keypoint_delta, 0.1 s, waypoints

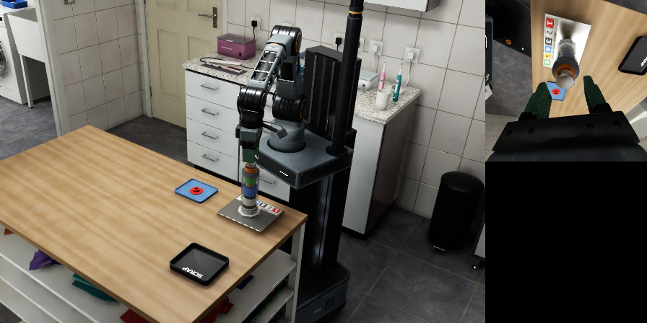R 47 755 1396, 1 100 1, -22 1 -98, 56. Base. Camera 1001, 1 49 87, 100 -3 0

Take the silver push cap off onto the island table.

R501507501498501498498500498 B500500500
